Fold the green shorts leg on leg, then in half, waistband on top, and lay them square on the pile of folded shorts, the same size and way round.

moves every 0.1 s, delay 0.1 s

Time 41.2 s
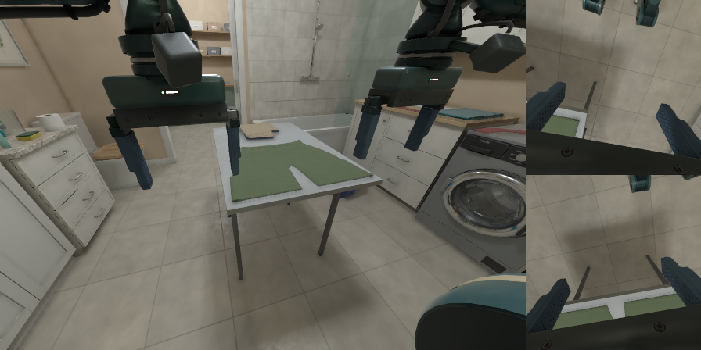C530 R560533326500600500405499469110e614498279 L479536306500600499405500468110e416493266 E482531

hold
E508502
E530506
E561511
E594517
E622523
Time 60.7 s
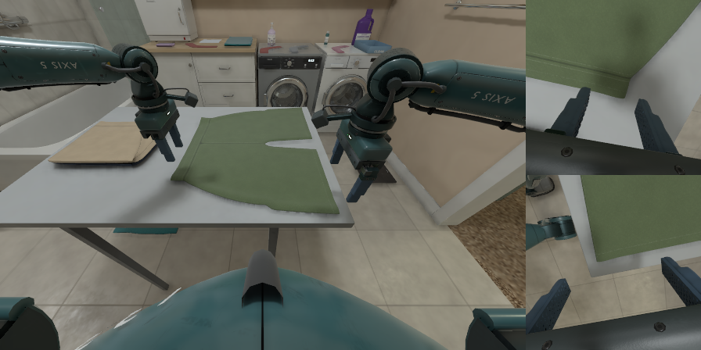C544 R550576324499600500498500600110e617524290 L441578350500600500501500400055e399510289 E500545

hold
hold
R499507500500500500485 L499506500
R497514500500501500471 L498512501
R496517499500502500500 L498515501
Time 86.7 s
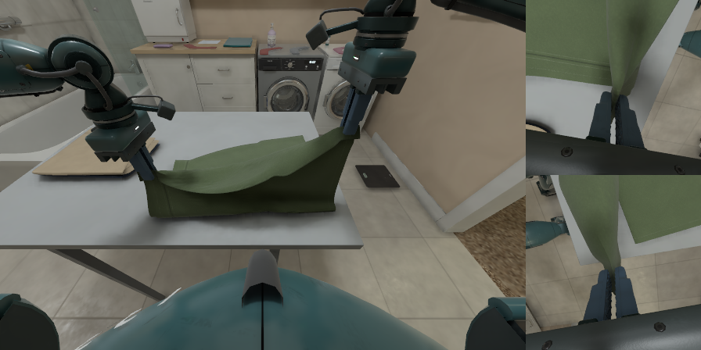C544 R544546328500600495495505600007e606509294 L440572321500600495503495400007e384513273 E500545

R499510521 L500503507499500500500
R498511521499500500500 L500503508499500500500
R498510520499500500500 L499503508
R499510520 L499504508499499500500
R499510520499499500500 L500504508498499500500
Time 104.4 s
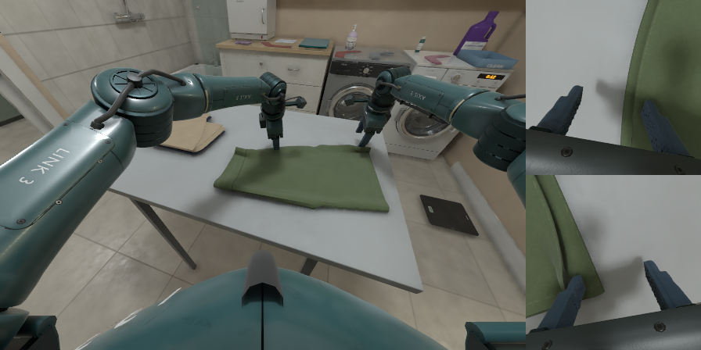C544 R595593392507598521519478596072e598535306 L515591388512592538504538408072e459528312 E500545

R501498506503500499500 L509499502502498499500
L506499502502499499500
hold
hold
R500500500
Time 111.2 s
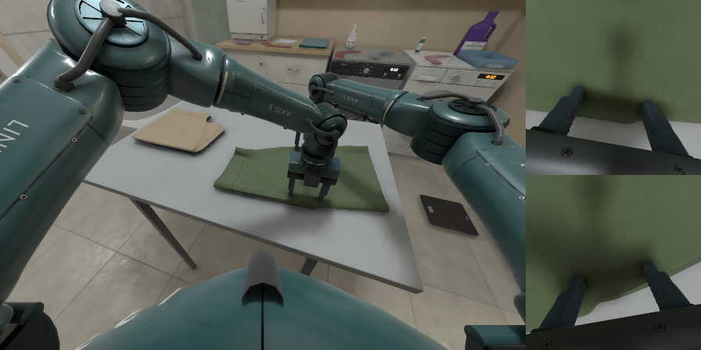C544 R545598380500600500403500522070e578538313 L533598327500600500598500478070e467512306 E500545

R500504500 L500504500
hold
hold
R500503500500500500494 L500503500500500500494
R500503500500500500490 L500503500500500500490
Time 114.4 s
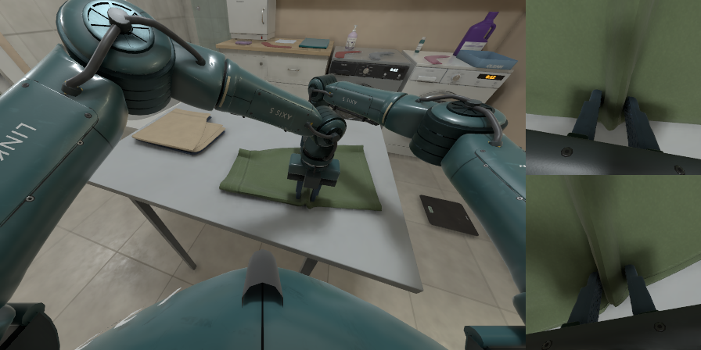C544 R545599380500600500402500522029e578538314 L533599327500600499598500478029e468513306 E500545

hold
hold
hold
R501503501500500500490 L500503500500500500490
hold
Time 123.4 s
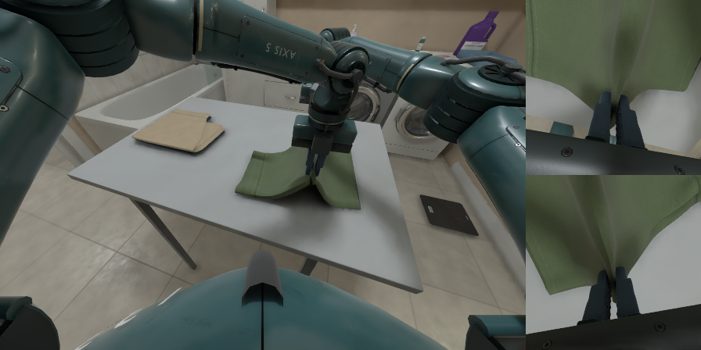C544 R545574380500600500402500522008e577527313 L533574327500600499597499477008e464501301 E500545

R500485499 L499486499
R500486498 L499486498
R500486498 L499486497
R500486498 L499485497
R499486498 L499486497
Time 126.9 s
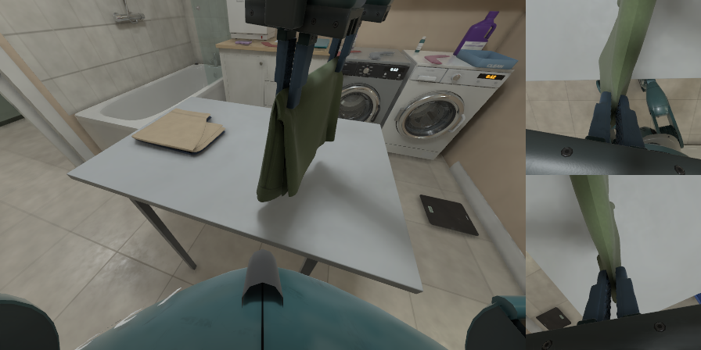C544 R543528360494600504418493556008e585501301 L511528315495600504583507444008e444482288 E500545

R499498491501509501500 L486498501501509502500
R499498491501509501500 L486498502501509501500
R499498490501509501500 L485498502500509501500
R499498490501509502500 L485499503501510501500
R498498490501509502500 L485499503501510501500
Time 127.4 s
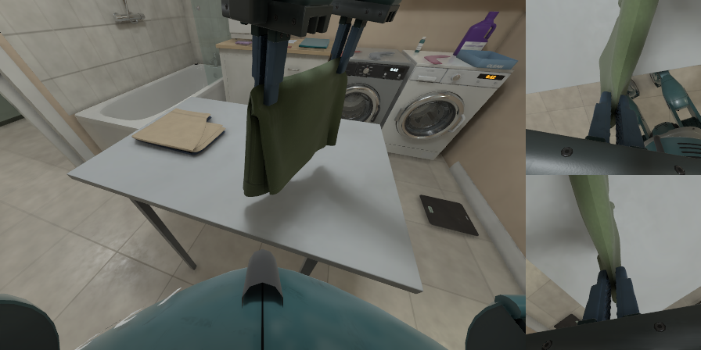C544 R542527355493600507428490569008e590500298 L504527316493600506572509431008e438483288 E500545

R498498490501510501500 L485498504501510502500
R497499490501511501500 L485498505501510502500
R498499490501511501500 L485499505501510501500
R497499489501510501500 L485499506501511501500
R496499489501511501500 L484499506502511501500
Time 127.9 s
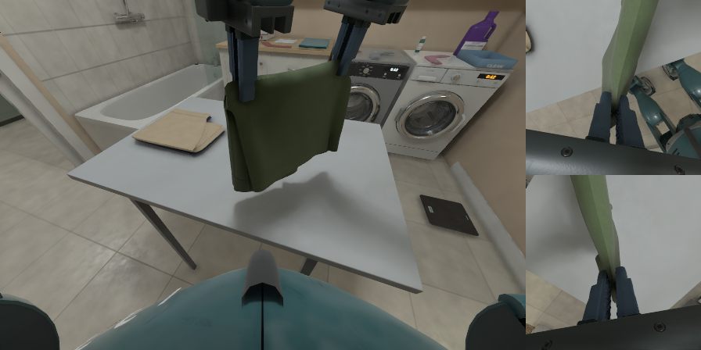C544 R541527349492599510443487581008e594499295 L496527318493599509557512419008e430485288 E500545

R496499489501511501500 L485499507502511501500
R496499489502511500500 L485499508501511501500
R495499488502512500500 L485499508501512501500
R494499488501512501500 L485499508502512501500
R494499488501512501500 L485499509502512501500e487504497
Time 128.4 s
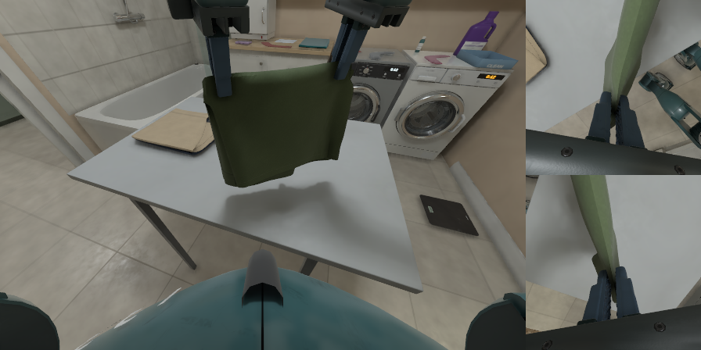C544 R538526343494599515462484591008e597497292 L488526322494599514538515409008e423488289 E500545

R494499488502512500500e501492492 L485499511502512501500
R493499488502513500500e500491492 L486499511502512501500
R492500487502513500500e498492494 L486499511502513501500
R491500487502513500500e498493495 L486499512502513501500
R491500488502513500500e496492495 L487499513502513501500
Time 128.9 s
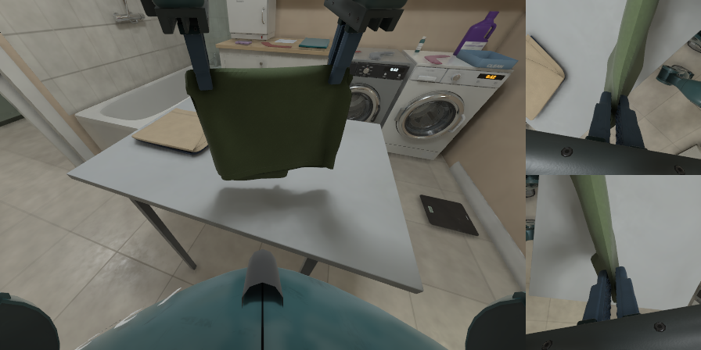C544 R534526337497598519484481597008e597493289 L480526328497598518516519403008e416491288 E500545

R491500489501513500500 L488499512502513501500
R495500493501508500500 L492500507
R498499497
L500499500500500500500
hold
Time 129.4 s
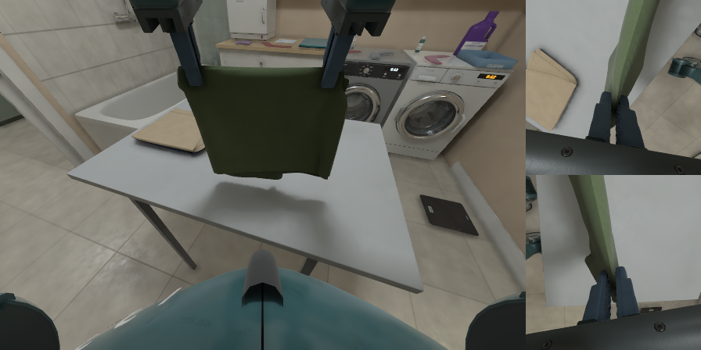C544 R531526333499598521498479598008e595490287 L476526332499598520502520402008e412494288 E500545

R501500500
hold
hold
hold
hold
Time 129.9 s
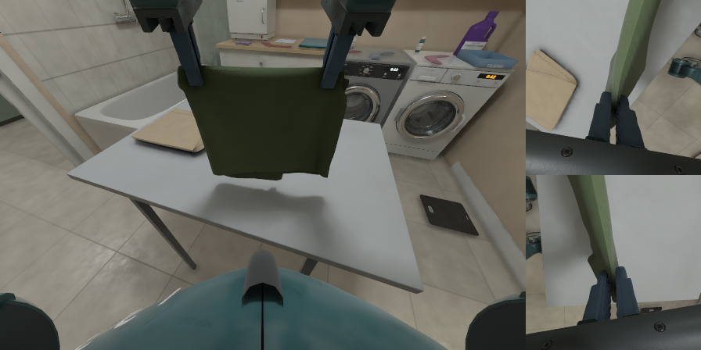C544 R531526333499598521498479598008e595490287 L476526332499598520502520402008e412494288 E500545

hold
hold
B500502499
B501504498
B501507498
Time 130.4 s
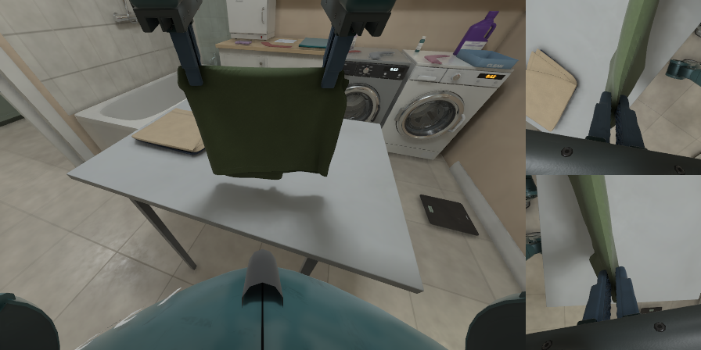C544 R531526333499598521498479598008e596490287 L476526332499598520502520402008e412494288 E500545

L499500500 B501510497
B501513496
B502515495
B503517494
B503519493
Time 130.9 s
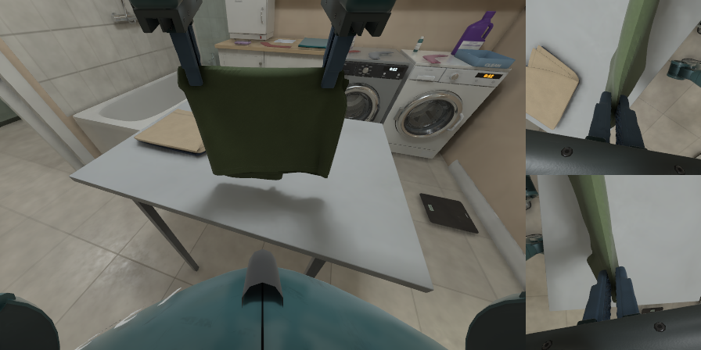C544 R531526333499598521498479598008e596490287 L476526332499598520502520402008e413494288 E500545

B503522493
B503524492
B503526491
B504528491
B504530490
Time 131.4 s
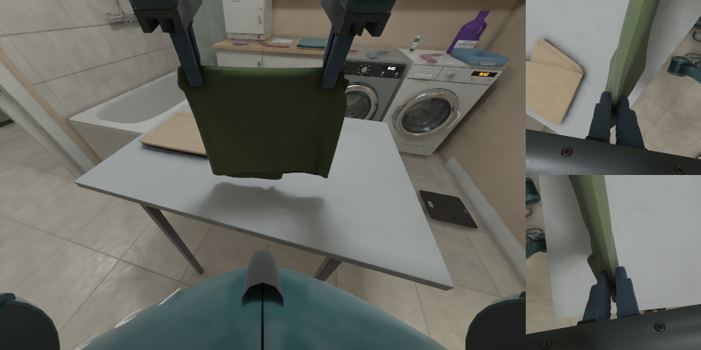C544 R531526333499598521498479598008e597490287 L476526332499598520502520402008e413494288 E500545

B504531489
B504533489
B505535488
B505536488
B505537488
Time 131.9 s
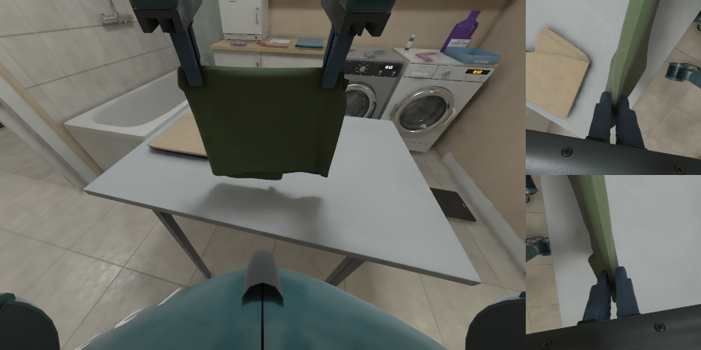C544 R531526333499598521498479598008e597490288 L476526332499598520502520402008e414494287 E500545

B505538487
B506539486
B506539487
B506539487
B506540486
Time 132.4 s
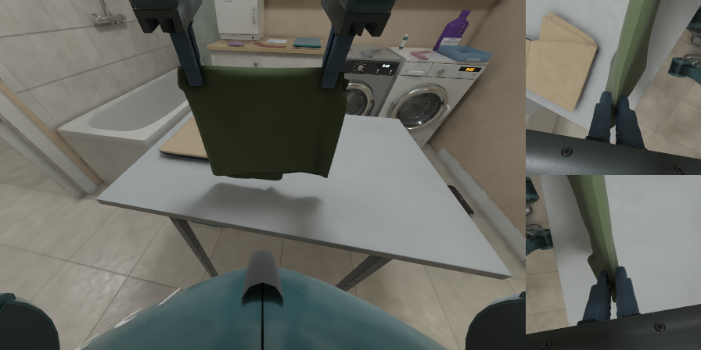C544 R531526333499598521498479598008e596490287 L476526332499598520502520402008e412494288 E500545

B506541486
B505541486
B505540487
B505539487
B506539487
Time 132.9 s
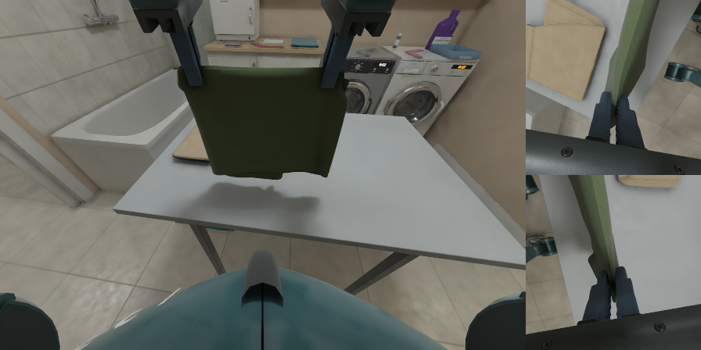C544 R531526333499598521498479598008e597490288 L476526332499598520502520402008e414494288 E500545

B506539486
B505538487
B505537488
B505535488
B505534488
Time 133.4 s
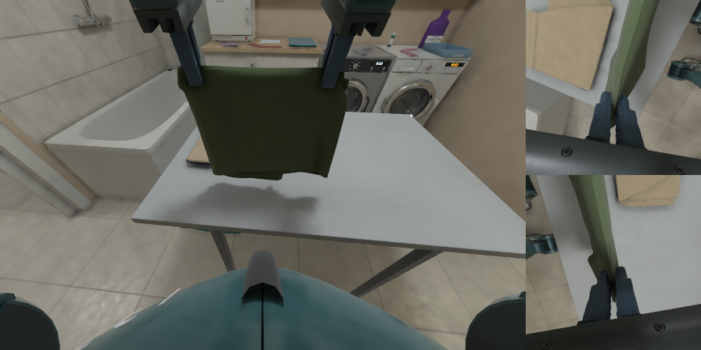C544 R531526333499598521498479598008e597490288 L476526332499598520502520402008e414494288 E500545

B504533489
B504531490
B504529490
B504528490
B504526491
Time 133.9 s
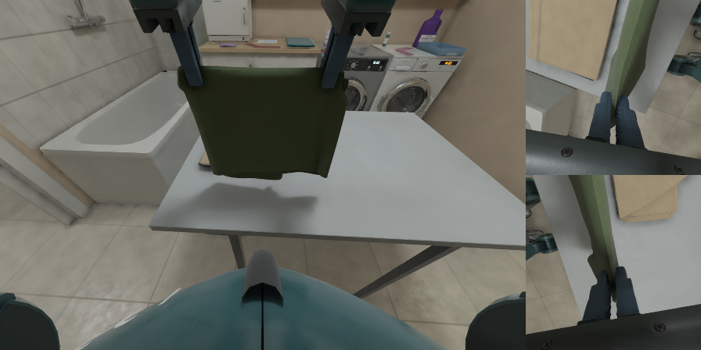C544 R531526333499598521498479598008e597490287 L476526332499598520502520402008e413494288 E500545

B503524492
B503521493
B502519494
B502516494
B502514495
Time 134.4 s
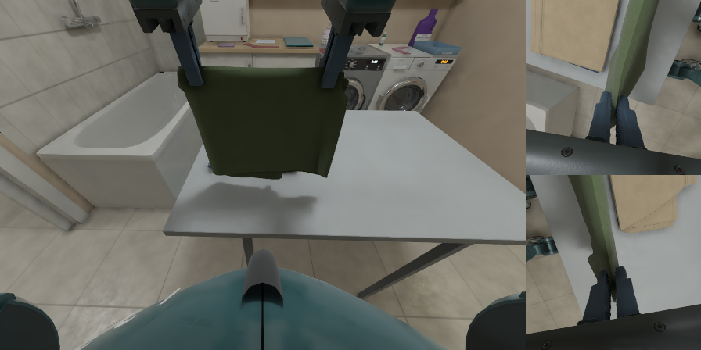C544 R531526333499598521498479598008e596490287 L476526332499598520502520402008e413494288 E500545

B502512496
B501509497
B501507498
hold
hold
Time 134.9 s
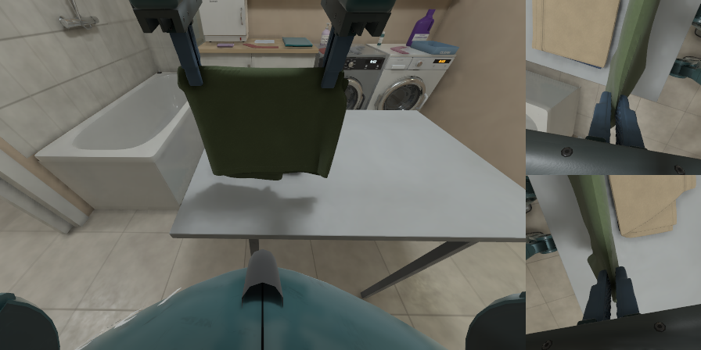C544 R531526333499598521498479598008e596490287 L476526332499598520502520402008e412494288 E500545

hold
hold
hold
R500500500500500500500 L500500500
hold
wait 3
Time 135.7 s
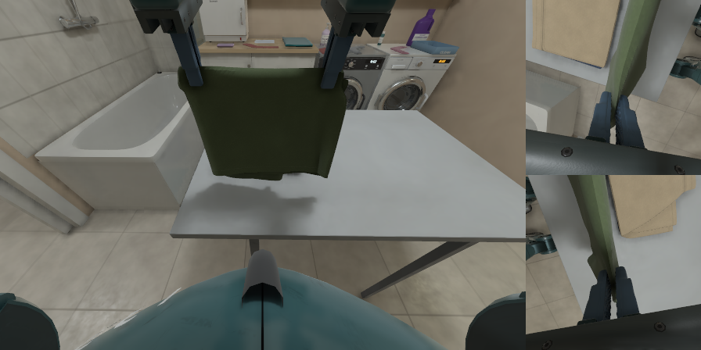C544 R531526333499598521498479598008e596490287 L476526332499598520502520402008e412494288 E500545

hold
hold
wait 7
R500499505501500500500 L499499505501501500500
R500498510502501499500 L499498510503501500500
R499498513503501499500 L499498512504500500500
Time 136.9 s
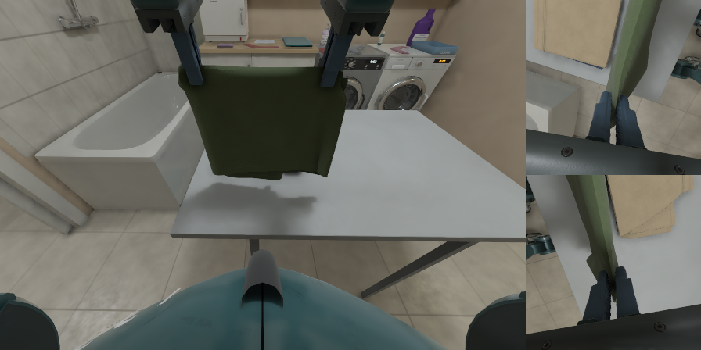C544 R531526334499597522498478597008e595490288 L476526333500598521502521402008e412494288 E500545

R499498513503500500500 L498498513504500500500
R500498513504500500500 L499498513504500500500
R500499514504500500500 L499498514504500501500
R499498514504500500500 L499498514504500501500
R499498515504500500500 L499499514504500500500
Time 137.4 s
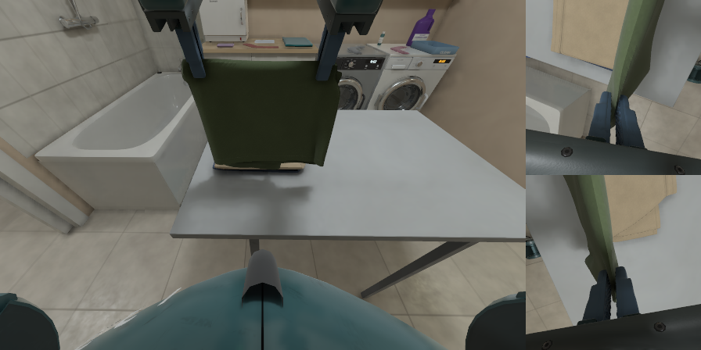C544 R530525341499596528499472596008e593491289 L476525341499596528502528404008e413494289 E500545

R499499515504500500500 L499499515504500500500
R499499515505500500500 L499499515504500500500
R499499516505500500500 L499499515505500500500
R499499516505500500500 L499499516505500500500
R499499517505500500500 L498499517505500500500
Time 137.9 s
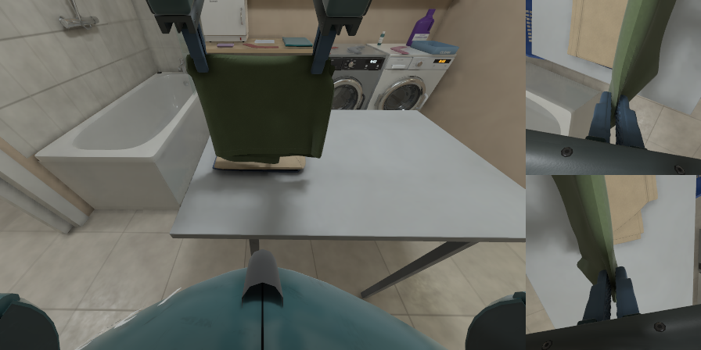C544 R529524350499593536499464593008e591491291 L475525349499593536502536407008e414495291 E500545

R499499518505500500500 L499499518505500500500
R499500519505500500500 L499499519506500501500
R499500520506500500500 L499500520506500501500
R499499521507500500500e496500502 L499499521507500500500
R498499522507500500500e495499502 L498499522507500500500
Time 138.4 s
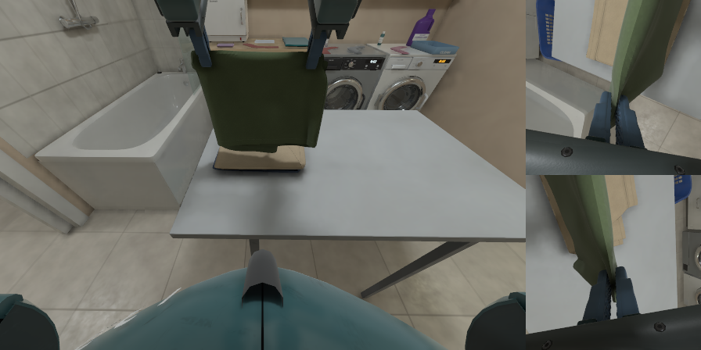C544 R529525360499589545498455589008e589493293 L474525359499590545502545410008e416496293 E500545

R498499522507500500500 L498499522507500500500
R499500523507500500500 L499500523507500500500
R499500523507500500500 L499500523507500500500
R499499523507500501500 L498499523507500500500
R499499523507500501500 L499499523507500500500
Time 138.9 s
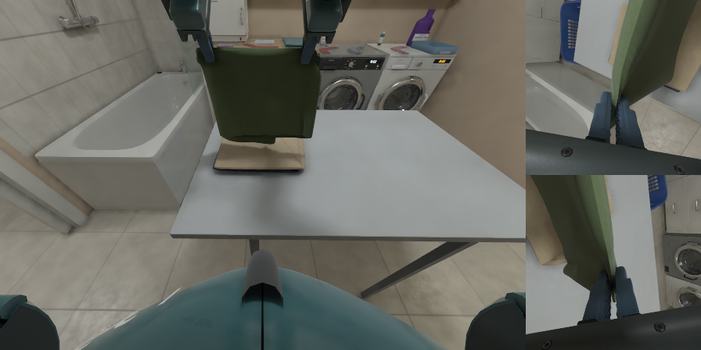C544 R528525372499583556498444583008e586494295 L474525371499583555502555417007e417498295 E500545

R499499523507500500500 L499499522507500500500
R498500522507500500500 L499499521507500500500e504501502
R498500520507500500500 L498499521507500500500
R499499519506500500500 L499499520507500500500
R499499519506500500500 L499500518506500501500
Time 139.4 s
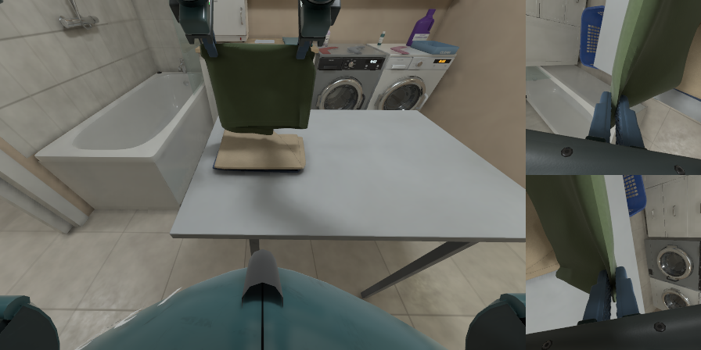C544 R527524384499576565499435576008e583496299 L473524383499576565502565424007e420500297 E500545

R499500517506500500500 L499500516505500501500
R499500515505500500500 L499499515505500500500
R499499514504500500500 L499499514505500500500
R499499513504500500500 L499499513505500500500
R500500512504500500500 L500500512504500500500
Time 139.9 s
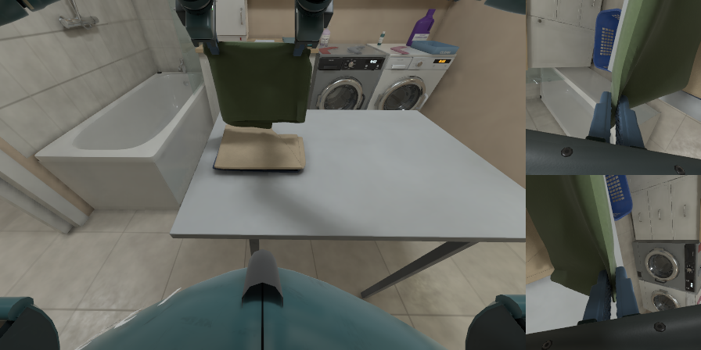C544 R527524393499570571498428570008e580498301 L472525392498570571501571430007e422502299 E500545

R500500512504500501500 L500500512504500500500
R500500512504500501500 L500500512504500500500
R499501511504500500500 L499500511504499500500
R499501510504500500500 L499501510504500500500
R499501510503500500500 L499501510504500500500
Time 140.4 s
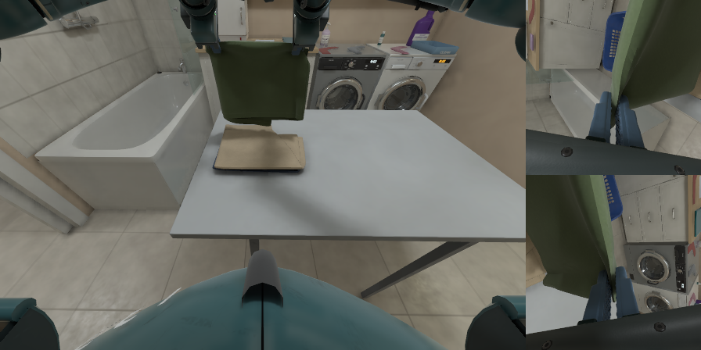C544 R527525399499565576499424565008e578501303 L472525398498565576501576435007e424504301 E500545

R499501510503500500500 L499501510504500500500
R500501509503500500500 L500501509503500500500
R500501508503500500500 L500501508503500500500
R500501508503500500500 L500501507503500500500
R500501507503500500500 L499501507503500500500
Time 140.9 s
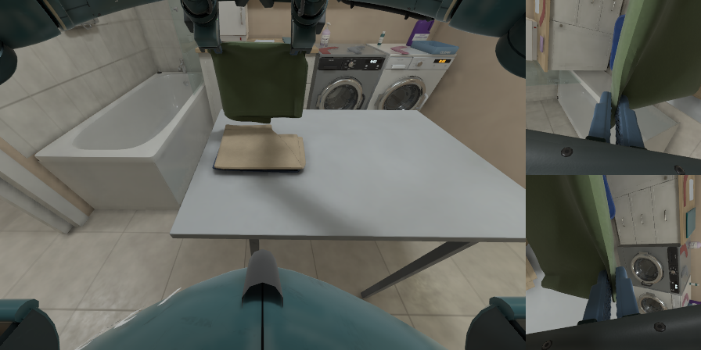C544 R526526404498561579499421561008e576502304 L472526403498561579501579439007e425506302 E500545

R500502506502500500500 L500501506
L500501503502500500500
R499500501501500500500
hold
R500499499
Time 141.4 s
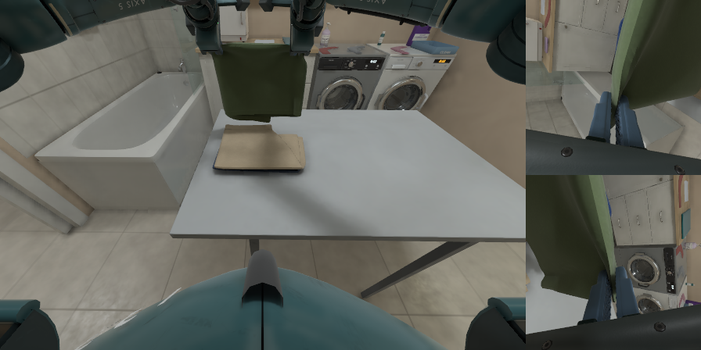C544 R526527406498559581499419559008e575504305 L472527405498559581501581441007e425507303 E500545

hold
hold
hold
L500498500
R500499500
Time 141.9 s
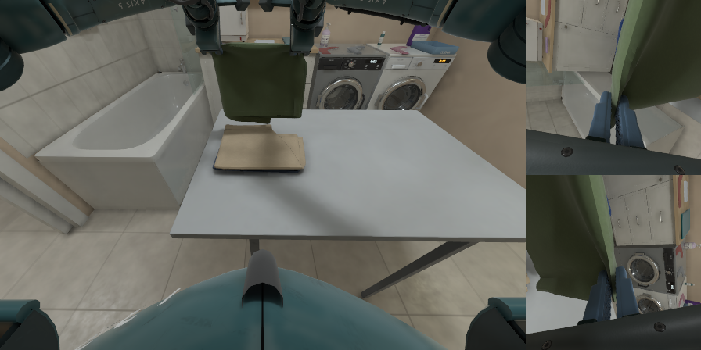C544 R526526406498559581499419559008e575504305 L472527405498559581501581441007e425507303 E500545

hold
hold
hold
hold
hold
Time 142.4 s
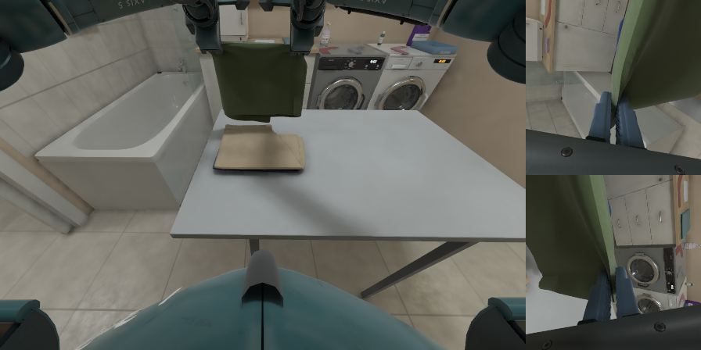C544 R526526406498559581499419559008e575504305 L472526405498559581501581441007e425506303 E500545

hold
hold
hold
hold
hold
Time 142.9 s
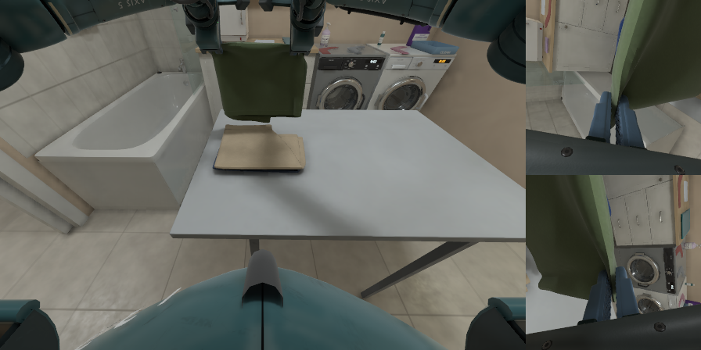C544 R526526406498559581499419559008e575504305 L472526405498559581501581441007e426506303 E500545

hold
hold
hold
hold
hold
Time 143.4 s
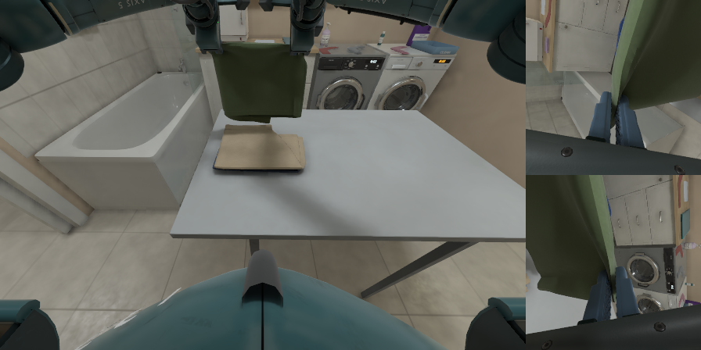C544 R526526406498559581499419559008e575504305 L472526405498559581501581441007e426506303 E500545

hold
hold
hold
hold
R501500507502500500500 L500500507502499500500
R501501514504500500500 L500501514504499500500
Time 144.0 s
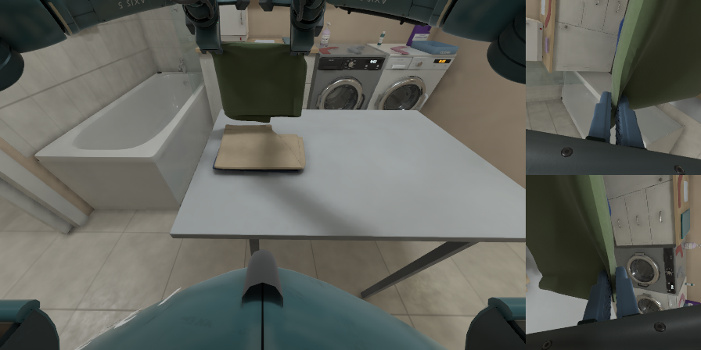C544 R526526406498559581499419559008e575504305 L472526405498559581501581441007e425506303 E500545

R501503517504500500500 L500502517504500500500
R500502516504500500500 L500503516504500500500
R500502515504500500500 L500503515505500500500
R500503514504500500500 L500503514505500500500
R500504513504500500500 L500504513504500500500
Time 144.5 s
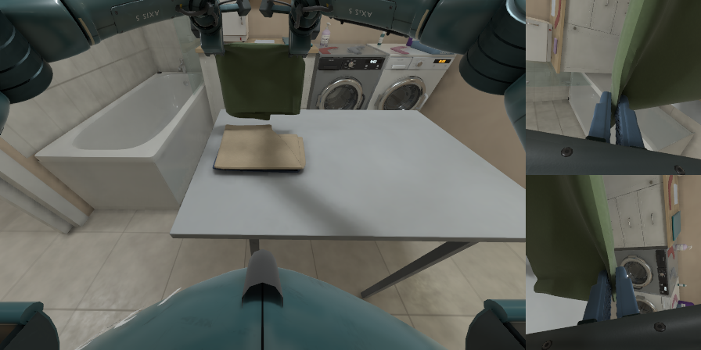C544 R526528414498553585499415553008e571507308 L472528413498553585502585447007e430510306 E500545

R500505512504500500500 L500504512503500500500
R501505512 L501504512503500500500
R501505511502500501500 L501505511503500501500
R500505510502500501500 L500505509
R500505508502500500500 L500505508502500500500
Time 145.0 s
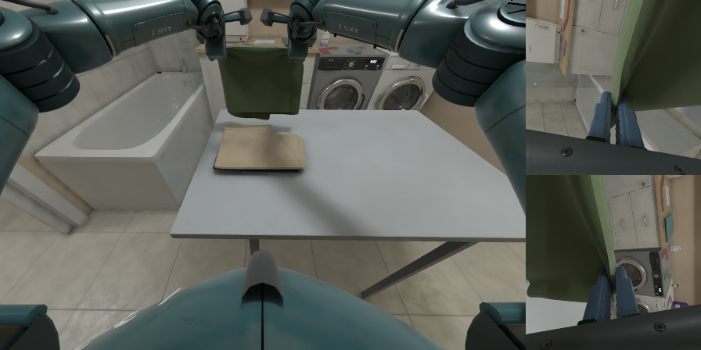C544 R527530421498549587499413549008e567512310 L472530420498548588501588452007e434513308 E500545

R500507507502500500500 L500506508
R500508507 L500508508502500500500
R501509507501500500500 L500509507
R501510507 L500511506
R501510506501500500500 L500510506
